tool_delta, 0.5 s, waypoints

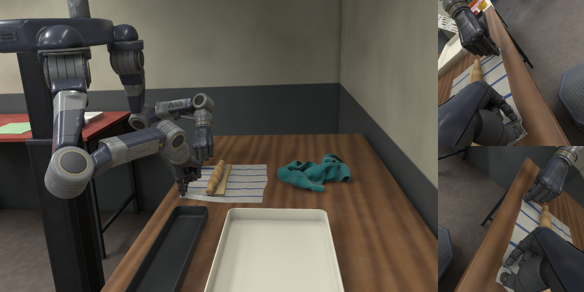R -137 485 1179, 0 100 -1, 24 1 97, 4, tips 14 32 125, 16 59 125, 7 43 74, -10 40 66, -22 39 59. L -97 486 1412, 0 100 1, 7 -1 100, 0, tips 15 -34 125, 16 -55 125, 6 -44 74, -10 -40 66, -21 -39 60. Base. Camera 1351, -2 28 96, 100 6 0

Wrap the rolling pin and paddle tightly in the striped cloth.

R500505505500501501497t501511499i501491500m500500500r500500500l500500500 L500497503500499499499t500489500i501508499m500500501l500500500 B500500500
